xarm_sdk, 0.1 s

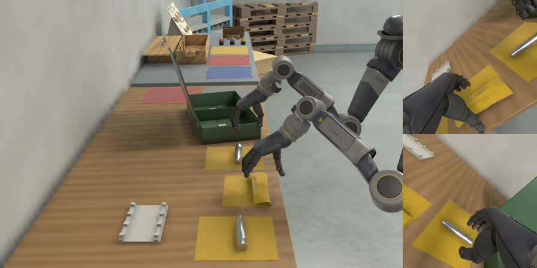R 575 -116 952, -1 0 -100, 100 0 -1, 50, tips 15 14 124, 21 79 126, 4 79 125, -12 80 122, -28 81 109. L 532 113 906, 5 0 -100, -100 3 -5, 89, tips 15 5 124, 21 -98 126, 4 -100 126, -13 -100 122, -28 -99 105. Base. Camera 621 1350 1542, 7 -92 -38, -100 -6 -4
right.set_servo_cartesian([574.8, -116.5, 951.8, -179.7, -0.1, 89.9])
right.set_gripper_position(442)
right.move_thumb(15.3, 14.5, 124.3)
right.move_index(21.2, 79.3, 125.8)
right.move_middle(3.9, 79.3, 125.4)
right.move_ring(-12.1, 79.5, 121.7)
right.move_little(-27.8, 81.4, 109.4)
left.set_servo_cartesian([531.7, 113.4, 905.6, -177.1, 0.0, -91.9])
left.set_gripper_position(787)
left.move_thumb(14.7, 4.7, 124.2)
left.move_index(20.8, -98.3, 125.5)
left.move_middle(4.4, -100.2, 125.6)
left.move_ring(-12.8, -100.3, 121.7)
left.move_little(-28.0, -99.2, 105.1)
base.move(0.0, 0.0, 0.0)

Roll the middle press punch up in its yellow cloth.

right.set_gripper_position(443)
right.move_thumb(15.4, 14.8, 124.3)
right.move_index(21.1, 79.4, 125.7)
right.move_middle(4.0, 78.9, 125.4)
right.move_ring(-12.1, 79.7, 121.7)
right.move_little(-26.9, 81.4, 109.2)
left.set_servo_cartesian([532.7, 113.3, 900.6, -177.8, -0.2, -91.9])
left.set_gripper_position(632)
left.move_thumb(15.1, -3.6, 124.2)
left.move_index(20.8, -86.7, 125.4)
left.move_middle(4.4, -89.6, 125.6)
left.move_ring(-12.8, -88.5, 121.6)
left.move_little(-27.5, -88.7, 109.1)
base.move(-0.2, -0.2, 0.0)
